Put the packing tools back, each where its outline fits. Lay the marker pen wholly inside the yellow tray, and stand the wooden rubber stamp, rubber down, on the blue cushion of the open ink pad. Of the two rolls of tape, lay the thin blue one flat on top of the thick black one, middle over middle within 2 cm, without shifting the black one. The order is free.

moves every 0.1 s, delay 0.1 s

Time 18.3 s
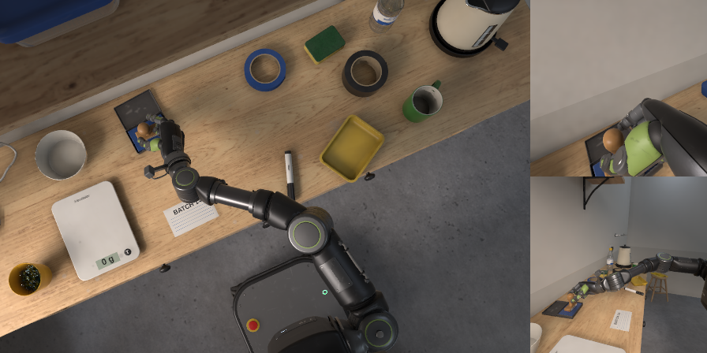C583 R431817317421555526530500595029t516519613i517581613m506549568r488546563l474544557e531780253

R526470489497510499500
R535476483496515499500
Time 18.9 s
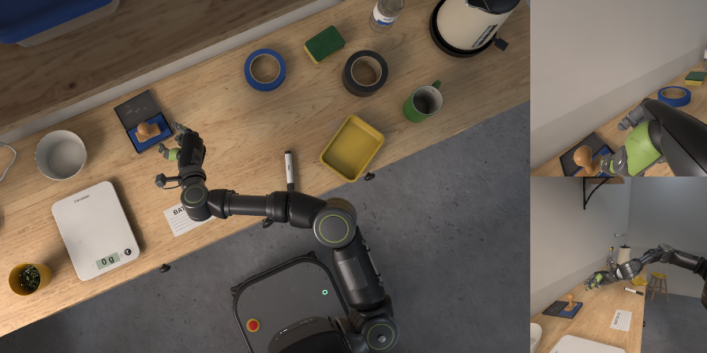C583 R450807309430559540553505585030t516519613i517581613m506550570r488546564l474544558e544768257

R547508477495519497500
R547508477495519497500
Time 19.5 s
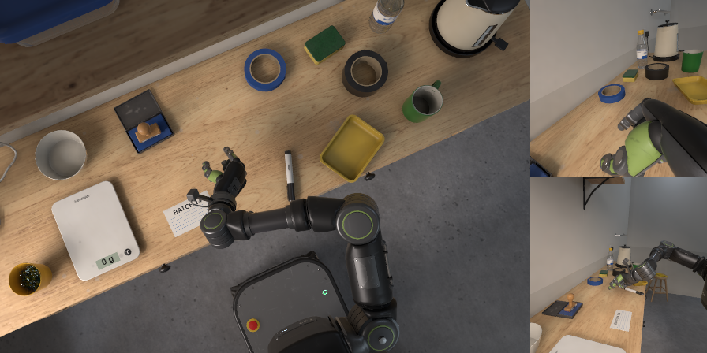C583 R479812296451566557581509558030t516519613i517581613m506550571r488546564l474544558e555765259

R547508477495520497500e511483495
R546509477495519498500e509476491
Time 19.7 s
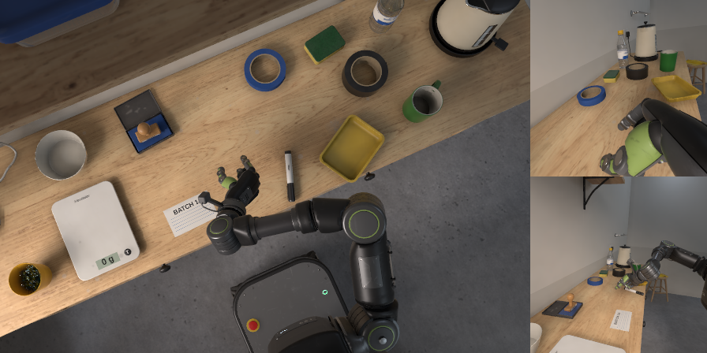C583 R489813292460568561588510547030t516519613i517581613m506550571r488546564l474544558e558764259

R547509477494520498500e509473488
R547508478494519498500e509473486
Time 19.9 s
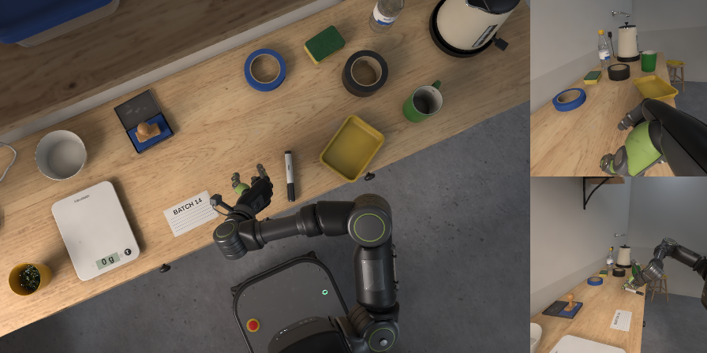C583 R498815288468571563593510535030t516519613i517581613m506550571r488546564l474544558e560759257

R545507479495519497500e508474485
R540507482495517497500e506477486
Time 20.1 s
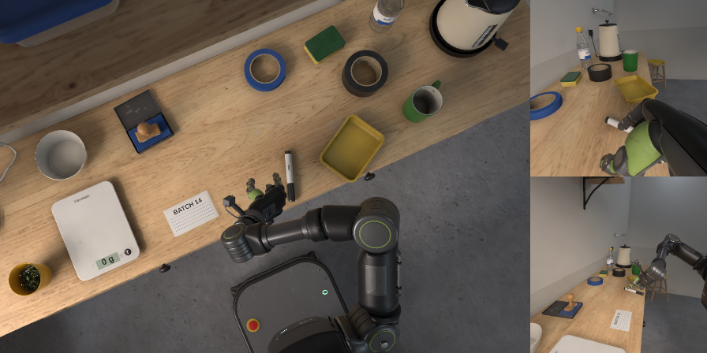C583 R508817284477573564597511522030t516519613i517581613m506550571r488546564l474544558e562753255

R531506485496514498500e504482488
R520504490497509499500e503488491
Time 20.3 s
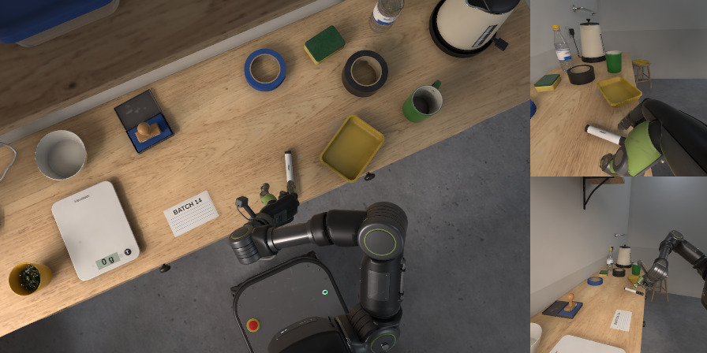C583 R515818281484575564599510513030t516519613i517581613m506550571r488546564l474544558e564749252

R509501495
hold
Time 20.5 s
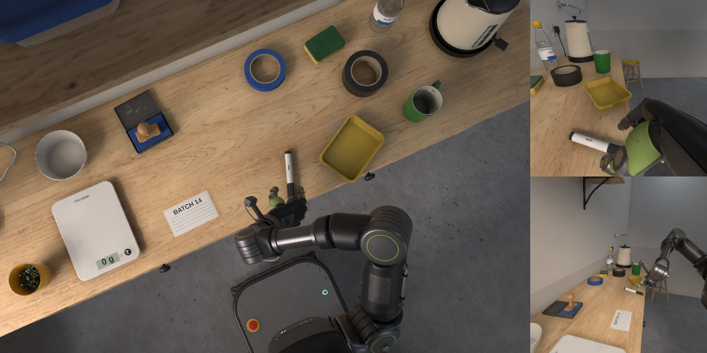C583 R522819278490577563599509504030t516519613i517581613m506550571r488546564l474544558e564746250

R500500499500501499500
hold
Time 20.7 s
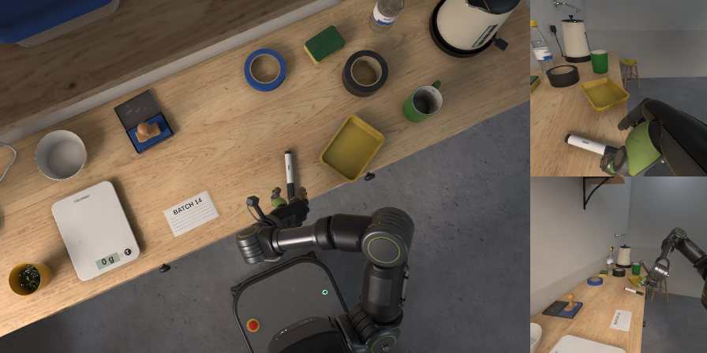C583 R522819278491577563600509503030t516519613i517581613m506550571r488546564l474544558e565746249

hold
R500508507494499500500t500502500i500497500
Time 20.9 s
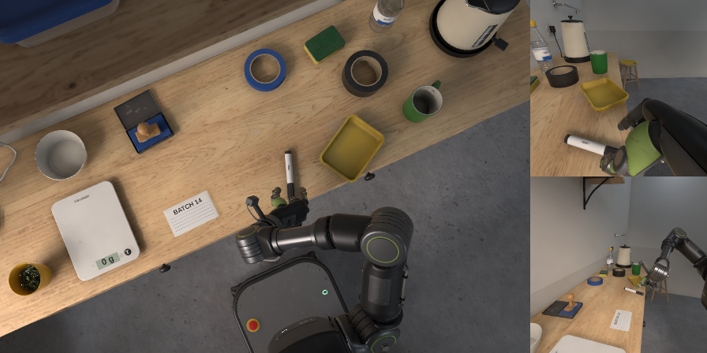C583 R522819278492577563600509502030t516519613i517581613m506550571r488546564l474544558e564746249

R500516516488499500500t500505500i501495500
R500521521486499500500
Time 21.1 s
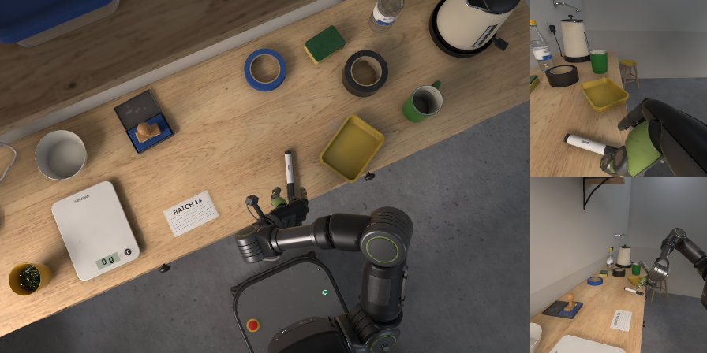C583 R522820278492579561600508502029t516520613i517580613m506550571r488546564l474544558e565746250

R500522520487499500500t500504500i500499500
R500520516490499500500t500503500
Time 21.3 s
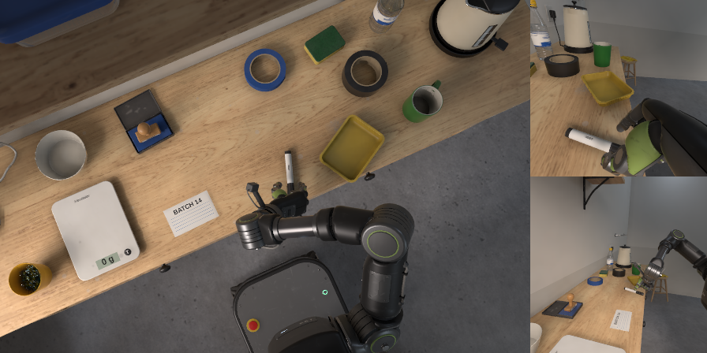C583 R522825283492585553600509502024t516523613i518576613m506550571r488546564l474544558e565749252

R500515513493499500500
R499508508496499500500i500501500
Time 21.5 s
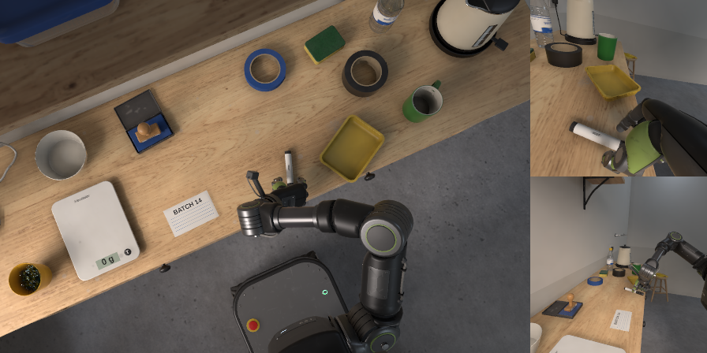C583 R522830286492589546600508502023t516524613i517577613m506550571r488546564l474544558e565752254

Rt501513497i501490500m500500498r500500499l500500499
Rt500501500i500499500m500499500r500501500l500500501
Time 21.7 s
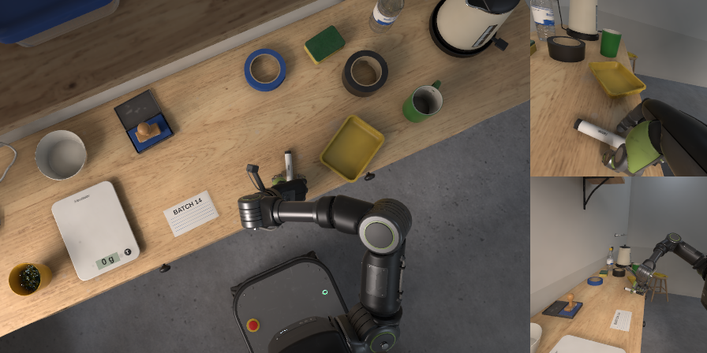C583 R522831288492590543600508502022t517525613i517577613m506550571r488546564l474544558e565753255

Ri500498500m500500501r500500501l500500501
Rt499494501m500500501r500500501
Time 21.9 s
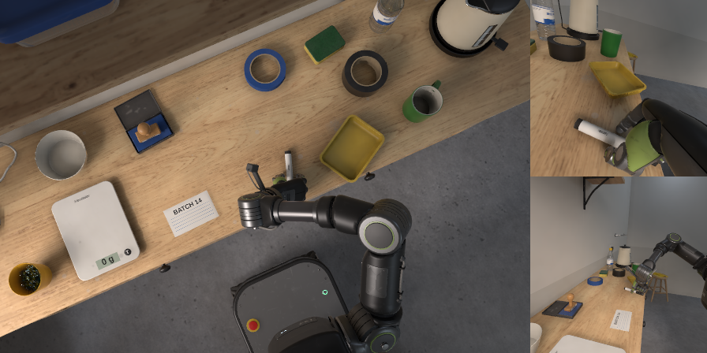C583 R522831288492590542600508502016t517531612i518575613m506550570r488546563l474544558e565753255

Rt500502501i501494500
Rt500510500i502489499l500500499
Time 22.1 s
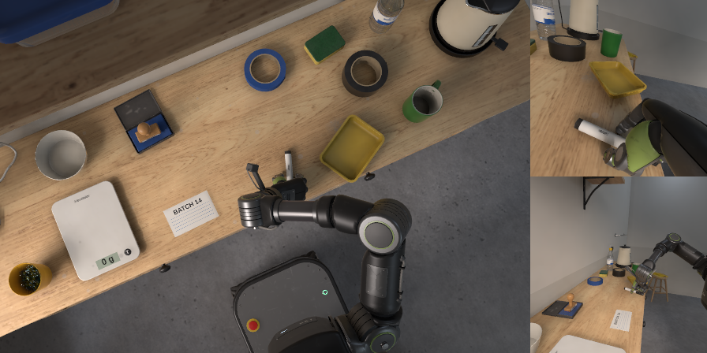C583 R522832288492590542600508502018t516527613i518574613m506550571r488546564l474544559e565753255

Rt500511500i501489499
Rt500505499i500496500r500500499
